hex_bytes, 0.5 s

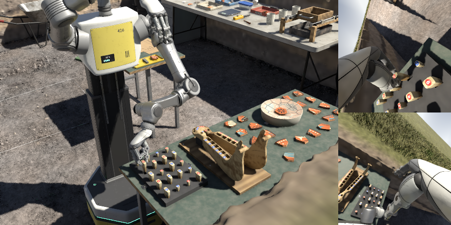R -58 451 1335, 0 100 0, 48 0 -88, 104, tips 9 -10 133, 25 112 135, 7 113 135, -11 113 131. L -163 996 1225, 23 91 -35, 83 0 56, 2, tips 16 -37 134, 18 -62 135, 7 -48 74, -11 -43 66. Base. Camera 1055, -2 52 85, 100 5 0

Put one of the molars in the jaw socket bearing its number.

80180180180080080000080080080080080080080080080080080080051CB6760F7E87F87B7FEB80E8008027FA7FE7FC8027FC7B98007E97C1800800800
